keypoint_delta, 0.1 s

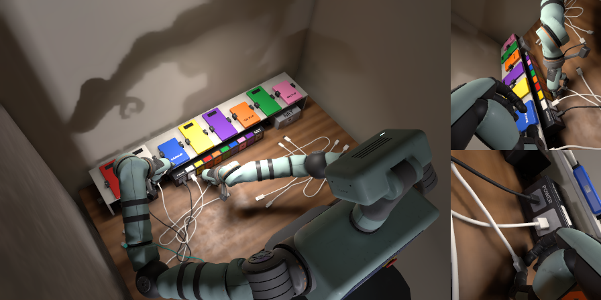R -26 1273 669, 7 99 14, -88 0 47, 4, tips 15 26 90, 16 49 91, 5 37 62. L -170 1032 560, -7 100 6, -65 0 -76, 11, tips 14 -23 91, 14 -56 92, 5 -37 62. Base. Camera 2074, 2 84 54, 100 -2 0

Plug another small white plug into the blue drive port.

R500500500496500502504500498t501505498i501496498m500500497 L500500500503500503497500497t500500500i500500500m500500500 B500500500
